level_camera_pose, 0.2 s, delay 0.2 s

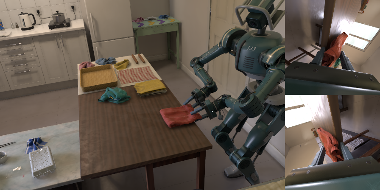R 214 851 1364, -82 42 -38, 42 90 10, 49. L 240 850 1247, -91 41 -4, -41 -91 -9, 49. Base. Camera 1656, -4 48 88, 100 9 0
R554713591418542462542590510049 L560713562409541496459409491049 B500500500

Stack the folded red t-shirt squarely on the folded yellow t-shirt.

R555714591418542462542590510032 L561713562409541496460409491032
